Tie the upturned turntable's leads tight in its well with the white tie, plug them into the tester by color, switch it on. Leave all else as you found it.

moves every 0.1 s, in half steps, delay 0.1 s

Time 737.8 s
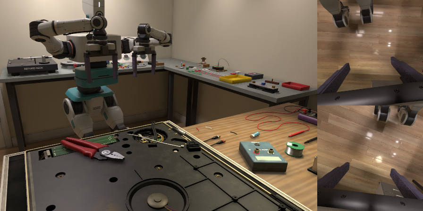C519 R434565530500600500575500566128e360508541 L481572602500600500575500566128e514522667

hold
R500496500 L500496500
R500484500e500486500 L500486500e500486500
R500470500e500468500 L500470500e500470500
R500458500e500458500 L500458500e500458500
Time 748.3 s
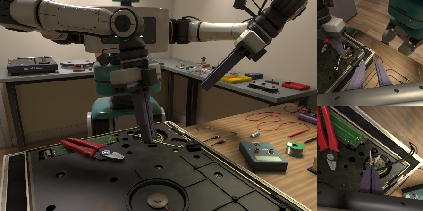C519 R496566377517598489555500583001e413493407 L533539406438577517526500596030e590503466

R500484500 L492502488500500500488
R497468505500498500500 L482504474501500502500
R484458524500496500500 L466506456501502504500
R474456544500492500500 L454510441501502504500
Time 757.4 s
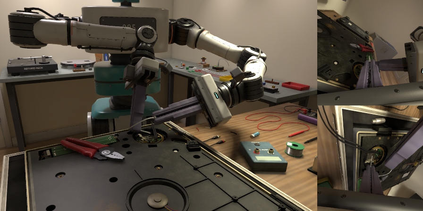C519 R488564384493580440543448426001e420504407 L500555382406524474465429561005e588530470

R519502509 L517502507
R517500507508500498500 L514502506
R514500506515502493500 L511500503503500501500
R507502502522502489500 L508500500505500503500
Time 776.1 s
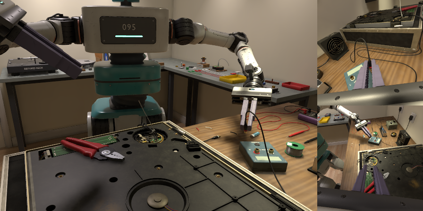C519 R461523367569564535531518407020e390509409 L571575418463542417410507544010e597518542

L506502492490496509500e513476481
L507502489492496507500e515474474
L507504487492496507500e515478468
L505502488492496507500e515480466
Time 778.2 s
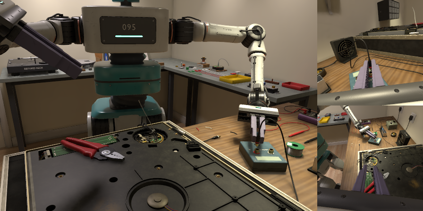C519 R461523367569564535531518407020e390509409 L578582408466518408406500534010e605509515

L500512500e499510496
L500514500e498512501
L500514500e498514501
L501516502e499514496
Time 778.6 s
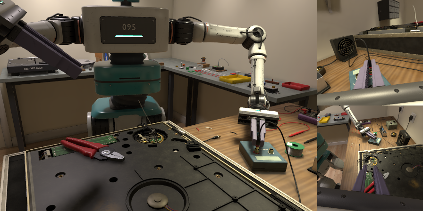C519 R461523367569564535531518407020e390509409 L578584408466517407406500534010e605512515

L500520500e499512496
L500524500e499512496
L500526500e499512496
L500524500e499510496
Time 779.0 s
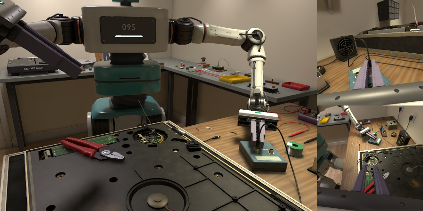C519 R461523367569564535531518407020e390509409 L578586408466516407406500534010e604514514

hold
L500522500
hold
hold
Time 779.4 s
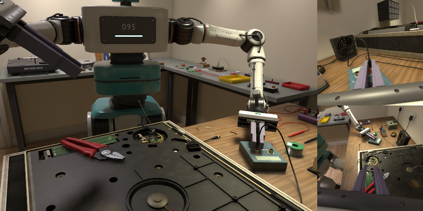C519 R461523367569564535531518407020e390509409 L578586408466515407406500534010e604515514

L500510500
L500502500506500498514
L500500500
L500498500
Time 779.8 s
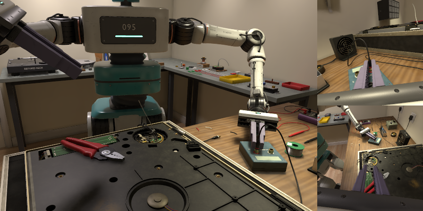C519 R461523367569564535531518407020e390509409 L578586408466517407406500534010e604514516

hold
hold
hold
L501500502
L502496512
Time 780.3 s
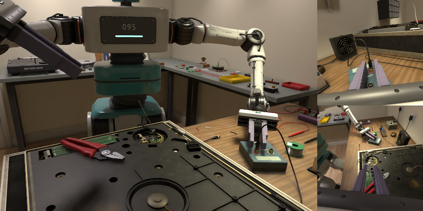C519 R461523367569564535531518407020e390509409 L578585408466518407406500534024e604514516

L504490528
L505482551504502499500
L500476569509504495500
L486476569519510486500
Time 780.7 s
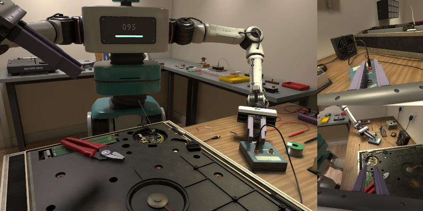C519 R461523367569564535531518407020e390509409 L579583417466520408406500535024e603508527

L475482562530516474500
L480488550535516470506
L484494536532514473500
L485498526528514477500
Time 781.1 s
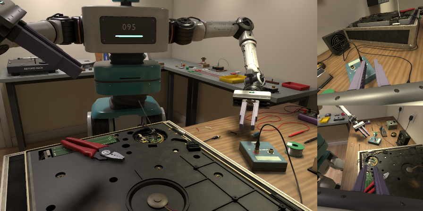C519 R461523367569564535531518407020e390509409 L575579430464546419411509545024e598497541

L484498524527514479500e497438482
L484498522527512479500e496434468
L485498519527512479500e495426456
L486500517525512480500e491422442
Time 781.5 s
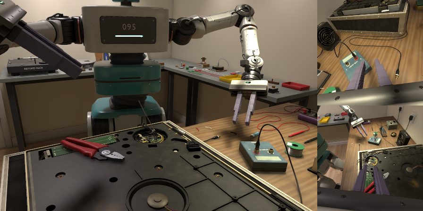C519 R461523367569564535531518407020e390509409 L572578435467568434418513555030e597481534

L486500515525512480500e485418431
L483500518528512477500e472406410
L479502521533514473500e451394383
L475504522535516472500e430398367
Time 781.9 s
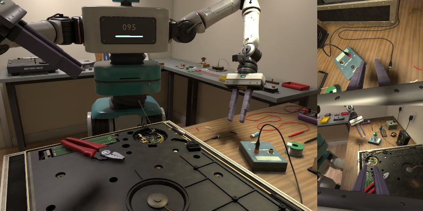C519 R461523367568564535531518407020e390509409 L568578439475585453426515566030e590460514

L475506520533516473500e421420374
L474506518532516475500e437454404
L477506520531514478500e472488444
L481510520532514475500e496512453
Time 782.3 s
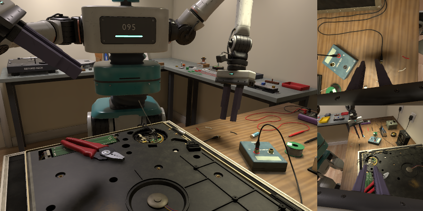C519 R461523367569564535531518407020e390509409 L562580443490597480438510578030e577448492

L477518522540516467500e505536427
L475524520539516465500e511556413
L481526512525510478500e511552434
L489524505510504491500e510532464
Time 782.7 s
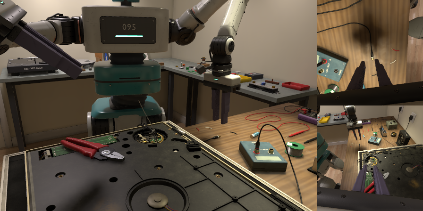C519 R461523367569564535531518407020e390509409 L557584448513599507449501586030e578458476

hold
L498502501
hold
hold
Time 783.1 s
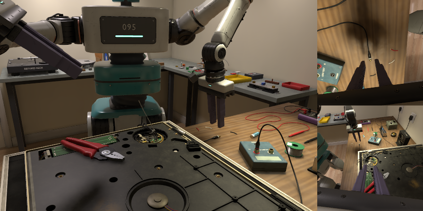C519 R461523367569564535531518407020e390509409 L556586449515598509450500586030e578460474

L500516500501502502490e513520496
L499532498e524538489
L499544498e526548484
L500546500e524550484
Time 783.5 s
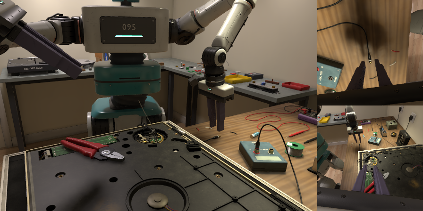C519 R461523367569564535531518407020e390509409 L556592448515598509451499587020e582467472

L500538500e520542490
L500526500e512532492
L500518500498500501500e512524498
L499516498e510520499
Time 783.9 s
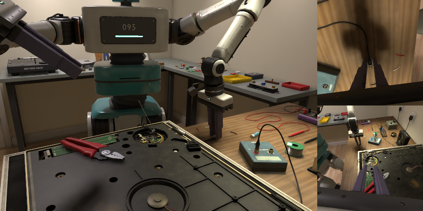C519 R461523367569564535531518407020e390508409 L556599448515599509451500587020e585474470

L500510500e504510499
Le503504501
hold
hold
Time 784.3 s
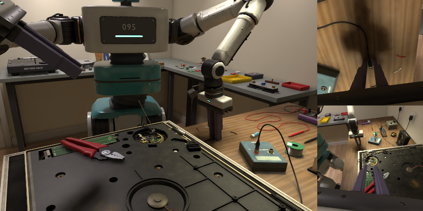C519 R461523367569564535531518407020e390508409 L556600448515599508450500587020e586476470

L500502500500500500480
hold
hold
hold
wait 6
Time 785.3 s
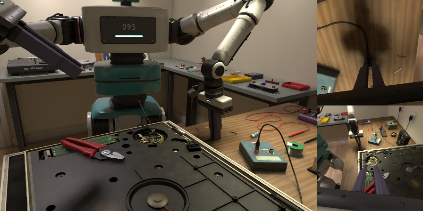C519 R461523367569564535531518407020e390509409 L556600448515599508450500587010e586476470

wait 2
L500486500e511502515
L503468495498498501500e524502537
L514446483492496507500e538492574
L523432472482492516500
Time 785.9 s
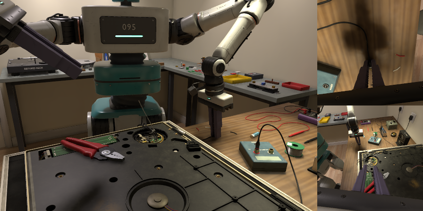C519 R461523367569564535531518407020e390509409 L557595447513599507450501586010e591475479

L528442468472486523500
L530458468467484527500
L526470469467486527500
L516482478475488520500
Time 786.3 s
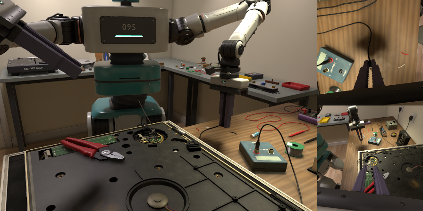C519 R461523367569564535531518407020e390509409 L563583440495599485440509580010e603487512

L510490484483492514500e512614578
L509494487485494511500e496646568
L507496487485494511500e482648556
L507494487485492511500e471624542
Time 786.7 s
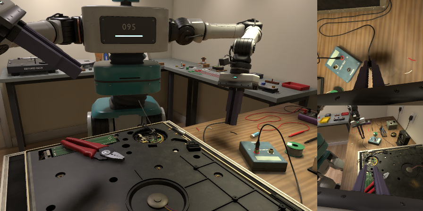C519 R461523367569564535531518407020e390509409 L565581436484594471434512575010e602517528

L509492489486492510500e473582534
L512492486482492516500e469560541
L522488470467486529500e447582558
L532484461454478539500e420606567
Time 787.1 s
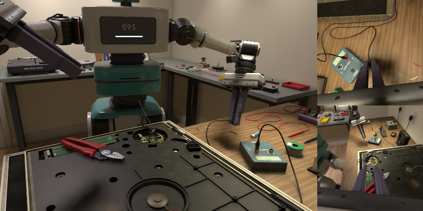C519 R461523367569564535531518407020e390508409 L568579433475586456428514568010e594535538

L537486457446476542500e410606553
L540488454446476542500e409598530
L543494451448474543500e410596501
L546500446450476541500
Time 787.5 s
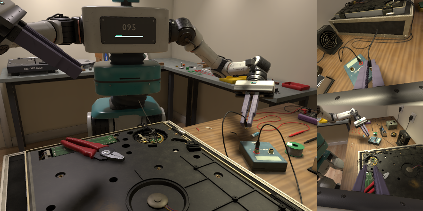C519 R461523367569564535531518407020e390509409 L576576423463551423413510549010e574558544

L549510441456480534500
L547518442466484525500
L535520456483492514500
L520518475
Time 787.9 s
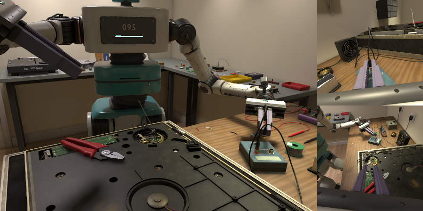C519 R461523367569564535531518407020e390509409 L586579411466516408406500535010e564571532

L510510491
hold
L500500500
hold
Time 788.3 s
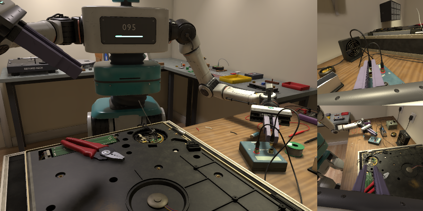C519 R461523367569564535531518407020e390509409 L588580408466517408406500535010e565570530

hold
hold
hold
hold
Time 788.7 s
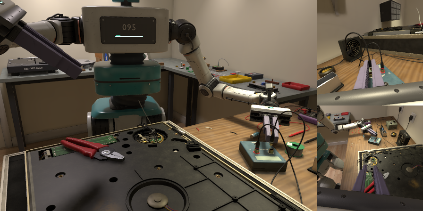C519 R461523367569564535531518407020e390509409 L588580408466517408406500535010e565570530

L502506499
L506512498
L504514499
L502514499
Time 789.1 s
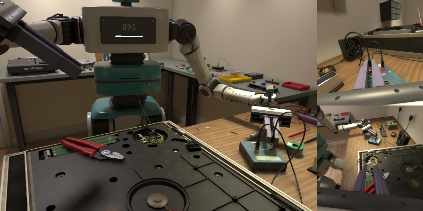C519 R461523367569564535531518407020e390509409 L589582408466517408406500535010e565571529

L500512500
L500512500
L500516500
L500518500
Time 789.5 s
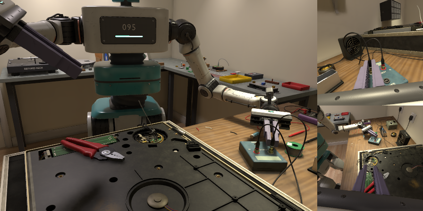C519 R461523367569564535531518407020e390509408 L589584408466516407406500535010e564571529

L500520500
L500526500504498499500
L499528498
L499528498
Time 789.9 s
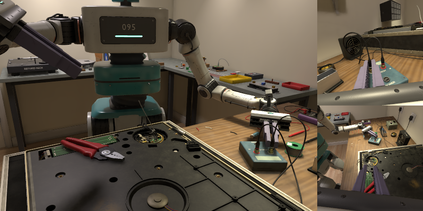C519 R461523367569564535531518407020e390509409 L589585408466515407406501534010e563572528

L500524500
hold
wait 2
L499512498
L498502501506500500514
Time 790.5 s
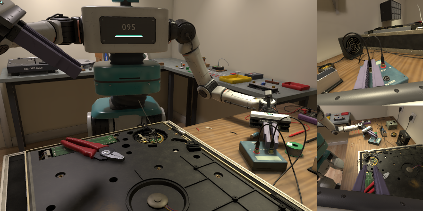C519 R461523367569564535531518407020e390509409 L589586408466515407406501534010e563572528

L498500501
hold
hold
L501500502
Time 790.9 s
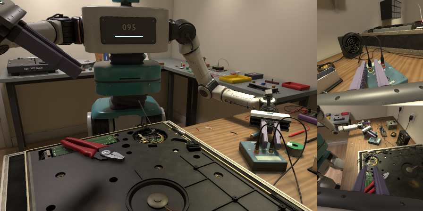C519 R461523367569564535531518407020e390509408 L589586408466517407406500534024e564571529

L504496511
L507492523499500498476
L505488538505500496500
L500486548511500496500
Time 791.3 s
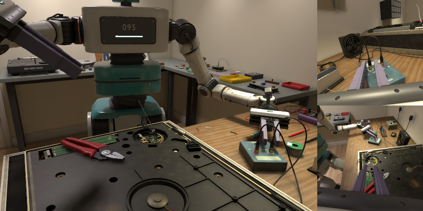C519 R461523367569564535531518407020e390509408 L590584413467519408406501534024e564570534

L497490543519500494500
L491494532525502492500
L486498521529502491500
L484502515530500489500e535458525
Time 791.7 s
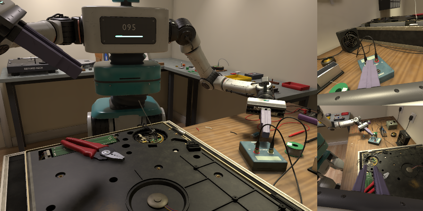C519 R461523367569564535531518407020e390509408 L588583421468537413406500534000e570561544

L481504508530500489500
L484508501526500490500
L484512495519500494500
L488512489511500496500
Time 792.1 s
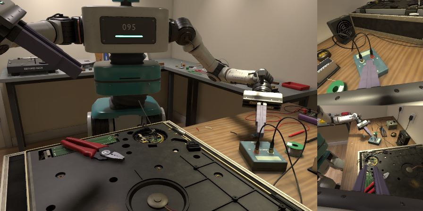C519 R461523367569564535531518407020e390509409 L584584422472556422406501534000e578553545

L493508490
hold
hold
hold
L500510500
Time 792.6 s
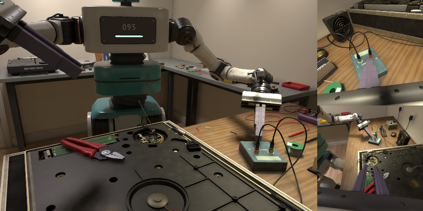C519 R461523367569564535531518407020e390509409 L583585420472557423406501534000e579553544

L501518502501500502500
L501518502
L500514500
L499510498
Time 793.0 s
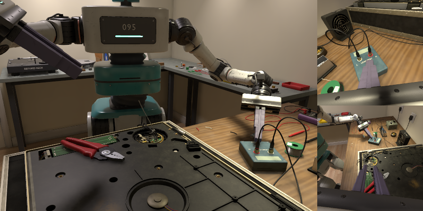C519 R461523367569564535531518407020e390509409 L583589421472557423406500534000e578554543

L500508500
hold
hold
L501494502
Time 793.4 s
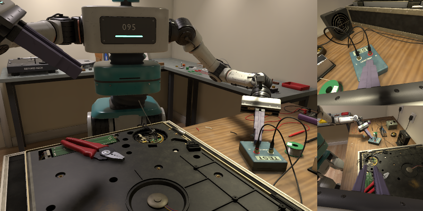C519 R461523367569564535531518407020e390509409 L583589420472557423406500534000e578554543

L502480506500500500540
L503464510
L505450515
L508442527
